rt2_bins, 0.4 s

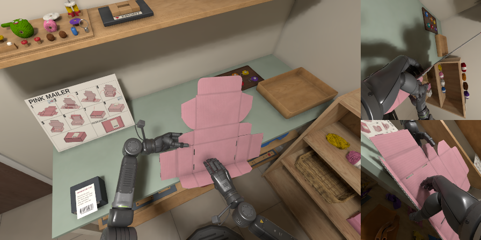R 417 -51 834, 71 5 -70, 69 18 70, 89, tips 17 -6 123, 21 98 125, 4 98 125, -12 99 121, -28 99 105. L 515 32 997, -47 -88 -2, -73 38 56, 36, tips 15 -21 125, 21 -72 125, 4 -72 125, -12 -73 122, -27 -75 109. Base. Camera 169 130 1640, 58 -13 -80, -28 -96 -4

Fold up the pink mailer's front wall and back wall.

0 128 128 128 128 128 128 19 128 128 128 128 128 128 128 129 128 128 128 128 128 128 128 138 105 141 155 132 114 161 128 128 128 128 128 128 128 128 128 128 128 128 128 128 128 128 128 128
